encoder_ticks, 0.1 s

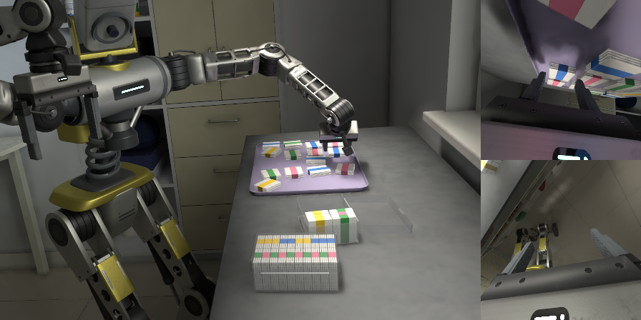R joints -6 113 33 114 -58 102 -144, 316 -342 309, 0 0 -100, 0 -100 0, 110. L joints 94 55 -123 76 -109 97 -37, 412 527 40, -34 62 -71, -87 -48 0, 58. Torso joints 366. Base. Camera 1012 -797 518, -56 76 -33, 82 57 -8
1979,3337,2425,3346,1394,3214,408,110,3118,2674,643,2913,810,3147,1622,58,366,0,0,2048

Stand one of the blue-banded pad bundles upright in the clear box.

1979,3336,2425,3346,1393,3214,408,110,3095,2665,644,2896,812,3129,1629,58,366,0,0,2048
